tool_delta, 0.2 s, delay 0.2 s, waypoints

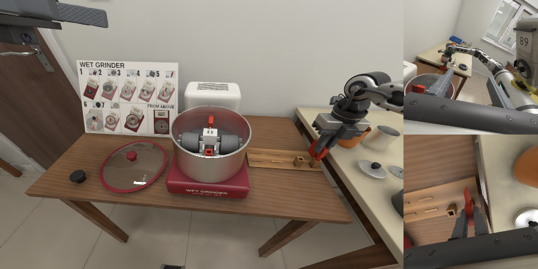R 394 361 330, 0 100 -5, 100 -1 -8, 13. L -154 11 233, 99 12 -11, -9 -19 -98, 70. Base. Head 4 42. Camera 446, 0 67 74, 100 0 0

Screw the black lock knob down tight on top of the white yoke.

R499470424499500471487 L411480445518467438500 B500500500 E497500
